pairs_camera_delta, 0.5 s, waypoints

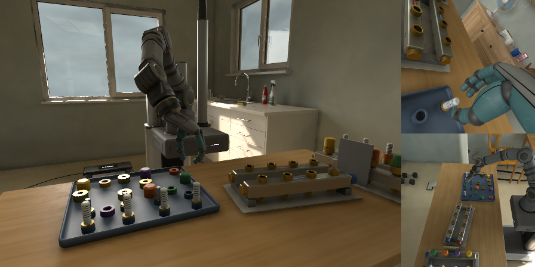R -26 58 581, 1 98 21, 84 10 -54, 29, tips 13 18 105, 20 61 106, 6 60 105. Base. Camera 307, 0 -98 -21

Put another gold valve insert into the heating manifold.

position x=-80 y=+58 z=+2 rotation rx=+0.0 ry=-1.5 rz=+0.4 grip=+1 thumb thumb_x=+0 thumb_y=+0 thumb_z=+0 index index_x=+0 index_y=+0 index_z=+0 middle middle_x=+0 middle_y=+0 middle_z=+0 | base forward=+0 left=+0 turn_left=+0.0
